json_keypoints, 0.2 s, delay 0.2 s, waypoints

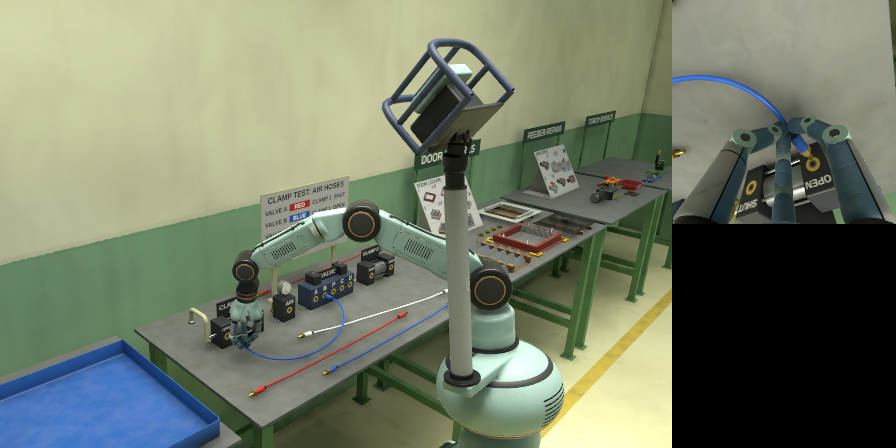R 495 415 52, 6 0 -100, 87 49 6, 0, tips 0 -3 146, 12 7 146, -7 3 144. Base. Camera -696 1291 932, 65 -68 -32, -72 -70 3
{"arm": {"points": [487.5, 414.8, 171.5, 486.4, 410.2, 51.2, 504.0, 420.2, 52.3], "thumb": [0.0, -2.8, 146.2], "index": [11.5, 7.2, 145.8], "middle": [-7.2, 3.3, 144.1]}, "base": [0.0, 0.0, 0.000]}

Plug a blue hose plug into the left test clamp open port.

{"arm": {"points": [493.2, 412.3, 169.5, 482.8, 402.6, 48.4, 519.6, 423.6, 51.0], "thumb": [0.0, 19.7, 130.8], "index": [-16.4, -9.5, 124.6], "middle": [16.8, -9.7, 125.8]}, "base": [-0.4, 0.1, 0.000]}
